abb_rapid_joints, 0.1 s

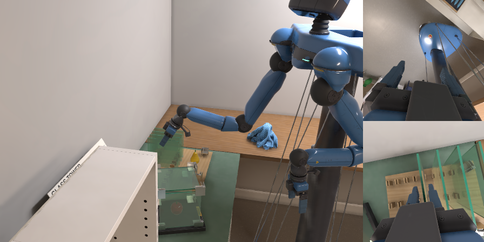R joints 11 19 87 -5 -77 8, 644 -344 169, 47 -17 -87, -34 -94 0, 27. L joints 1 -50 143 0 -100 -1, 118 216 137, -12 0 -99, 0 -100 0, 94. Torso joints 806. Base. Camera 790 1392 1060, -13 -91 -40, -99 13 2
T_ROB_R: MoveAbsJ [11.1,19.1,87.3,-4.5,-77.0,8.3], vmax, fine, tool0;
T_ROB_R: g_MoveTo 27.2;
T_ROB_L: MoveAbsJ [0.9,-50.2,143.3,0.0,-99.8,-0.7], vmax, fine, tool0;
T_ROB_L: g_MoveTo 94.0;
Set_torso [805.6];
Set_base [0.0,0.0,0.0];

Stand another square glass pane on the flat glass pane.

T_ROB_R: MoveAbsJ [11.4,20.2,82.9,-4.5,-73.5,8.3], vmax, fine, tool0;
T_ROB_L: MoveAbsJ [0.9,-50.2,143.3,0.0,-99.9,-0.6], vmax, fine, tool0;
Set_base [-0.1,-0.1,0.0];
